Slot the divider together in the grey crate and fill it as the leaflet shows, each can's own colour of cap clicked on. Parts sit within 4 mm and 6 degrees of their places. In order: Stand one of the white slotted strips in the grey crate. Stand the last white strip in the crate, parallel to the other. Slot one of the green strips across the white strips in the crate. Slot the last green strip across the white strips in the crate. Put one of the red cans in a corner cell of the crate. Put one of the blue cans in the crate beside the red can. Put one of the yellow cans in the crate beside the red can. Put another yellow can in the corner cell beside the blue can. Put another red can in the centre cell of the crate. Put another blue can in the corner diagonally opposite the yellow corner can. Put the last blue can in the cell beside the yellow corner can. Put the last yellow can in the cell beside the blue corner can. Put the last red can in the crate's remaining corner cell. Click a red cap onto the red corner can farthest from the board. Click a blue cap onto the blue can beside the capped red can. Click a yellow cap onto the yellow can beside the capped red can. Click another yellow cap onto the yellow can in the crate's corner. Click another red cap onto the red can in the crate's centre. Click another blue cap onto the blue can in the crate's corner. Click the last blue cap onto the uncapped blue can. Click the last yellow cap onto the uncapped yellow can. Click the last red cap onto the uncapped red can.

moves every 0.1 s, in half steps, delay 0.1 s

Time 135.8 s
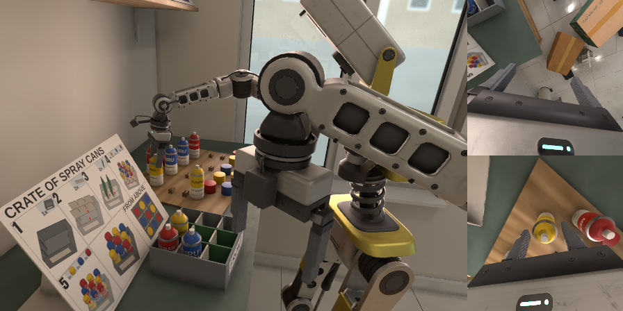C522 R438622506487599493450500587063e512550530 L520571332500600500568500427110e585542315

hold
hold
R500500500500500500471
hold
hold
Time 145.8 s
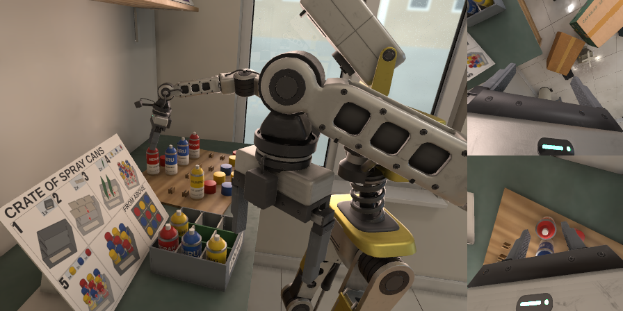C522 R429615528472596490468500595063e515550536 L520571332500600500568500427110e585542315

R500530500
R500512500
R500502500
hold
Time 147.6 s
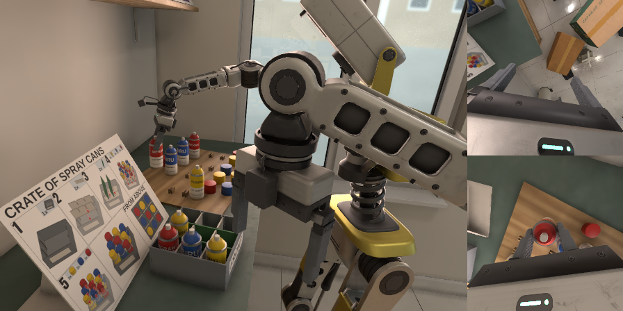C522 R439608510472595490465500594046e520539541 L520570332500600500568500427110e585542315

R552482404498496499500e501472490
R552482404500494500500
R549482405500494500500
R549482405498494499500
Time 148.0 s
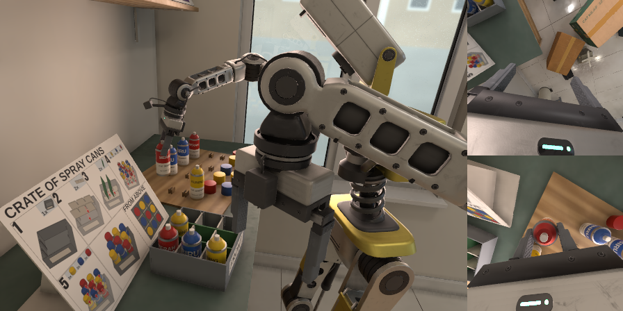C522 R450604489472595489461500592046e520534538 L520570332500600500568500427110e585542315

R552482404498494499500
R552480404500494500500
R550482406500494500500e487468451
R550482406500494500500
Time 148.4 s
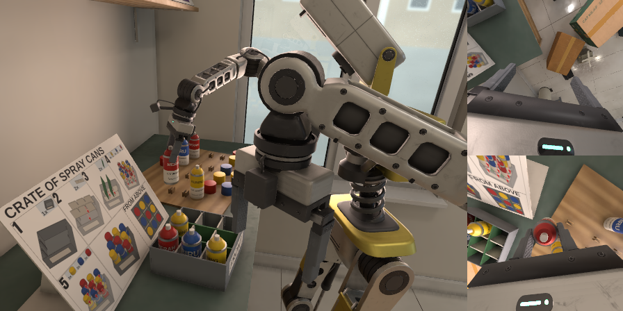C522 R459600470473595487458500591046e518530532 L520571332500600500568500427110e585542315

R550482406500494500500
R549480405
R550482403498494499500
R552482404498494499500
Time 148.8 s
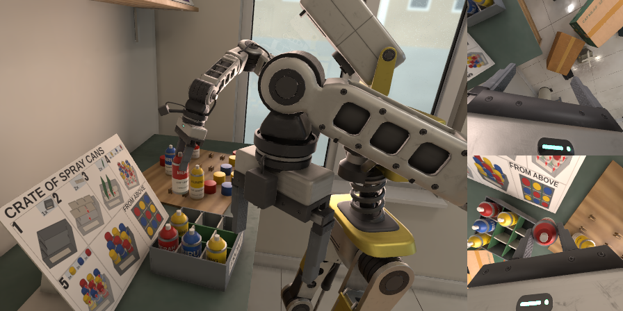C522 R472596446473595487454500589046e514523515 L520571332500600500568500427110e585542315

R550482406500494500500
R549482407e501480423
R548484412500496500500e504482426
R542484422e504488435
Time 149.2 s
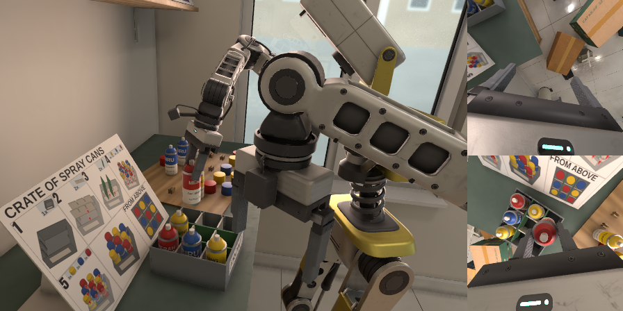C522 R483592426474596486451500587046e513519499 L520571332500600500568500427110e585542315

R529488443e505492454
R518494468
R508496485
hold
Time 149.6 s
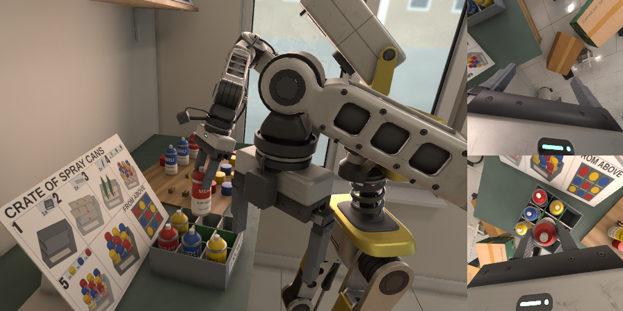C522 R488591415474596485450500587046e514518491 L520571332500600500568500427110e585542315

R500498500
hold
hold
R500514500
R500534500
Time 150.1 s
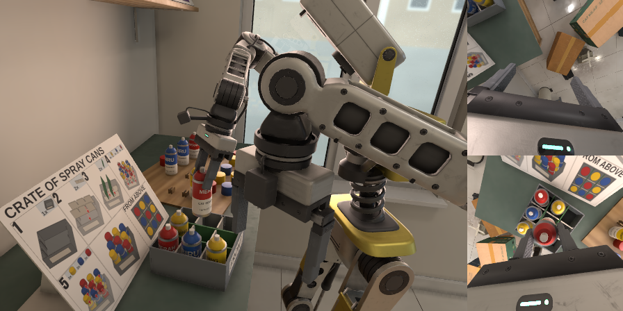C522 R488591414474595485450500587046e514518491 L520571332500600500568500427110e585542315

R501560498
R501582498
R501592498
R500590500
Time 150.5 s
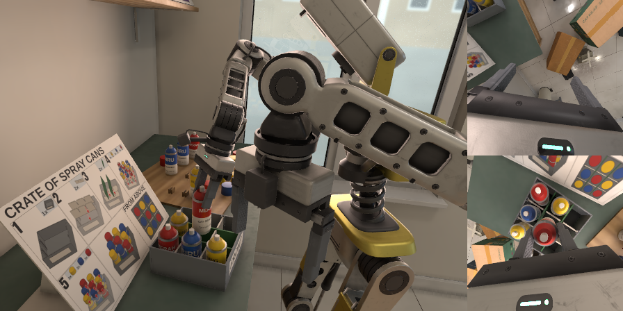C522 R488606414474596485450500587046e512524489 L520571332500600500568500427110e585542315

R500574500499500502500
R502556501
R502538501
R500526500e499510492
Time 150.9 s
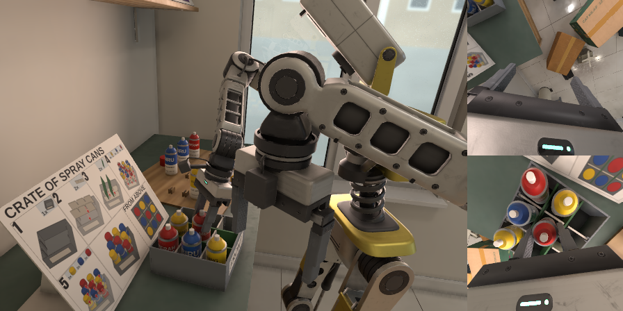C522 R489622414474595485450500587046e509533485 L520571332500600500568500427110e585542315

R500514500e501502493
R500504500
hold
hold
R500500500500500500510
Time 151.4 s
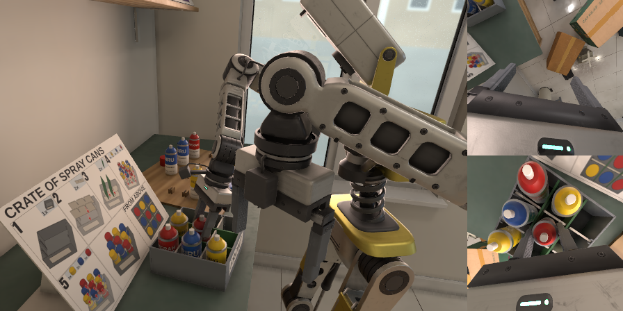C522 R489624414474595485450500587046e509534484 L520570332500600500568500427110e585542315

hold
hold
hold
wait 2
R500484500
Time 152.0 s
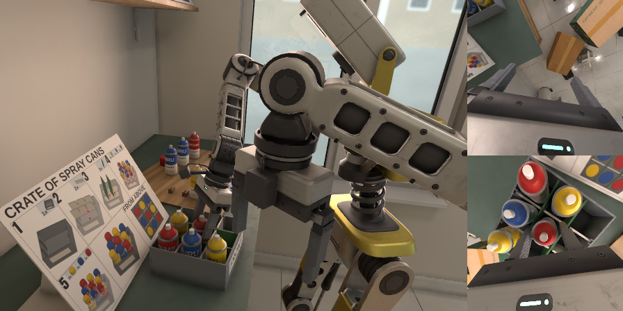C522 R489624414474595485450500587056e509534484 L520571332500600500568500427110e585542315

R499464504500500500507
R494440516
R487428533500500497500
R476448564501500496500
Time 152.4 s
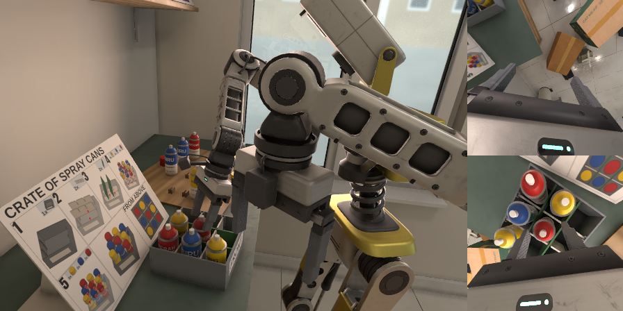C522 R488614417474595485450500587063e510527491 L520571332500600500568500427110e585542315

R468478589504500495500
R463496597505500494500
R461500599504500493500e507502580
R464502599505500491500
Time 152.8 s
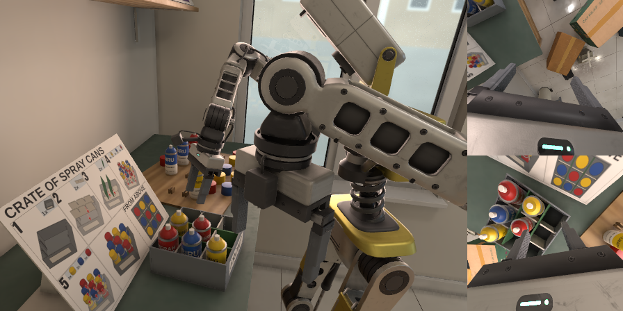C522 R482609433477596487450500587063e510526504 L520571332500600500568500427110e585542315

R464500599505500491500
R463502600507500492500
R463502600505500494500
R464502599504500493500
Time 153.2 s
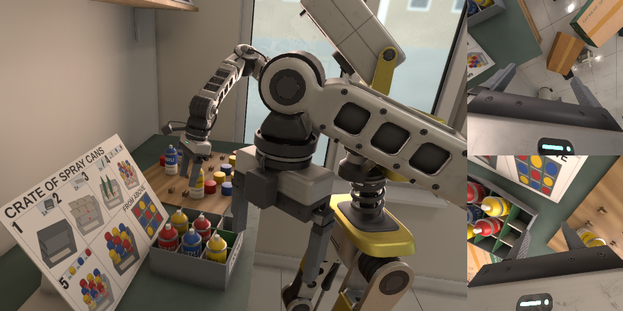C522 R474609455483598490450500587063e513529521 L520571332500600500568500427110e585542315

R464502599505500491500
R463502600507500492500
R464500599505500494500
R464500599504500493500e514524536
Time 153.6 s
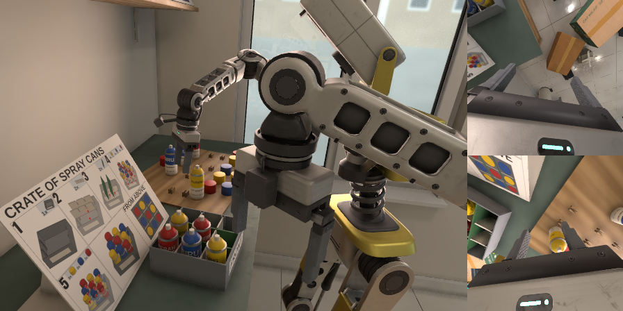C522 R466609477489599493450500586063e517533533 L520571332500600500568500427110e585542315

R463502600504500493500e512522529
R463502600505500494500e507518519
R463500597507500492500
R463500597505500494500
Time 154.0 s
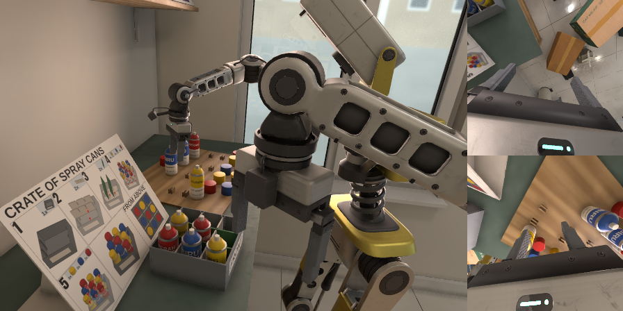C522 R458610500495600496450501586063e520537540 L520571332500600500568500427110e585542315

R463500597505500494500
R466500593504500495500
R470502580503500497500
R477502560
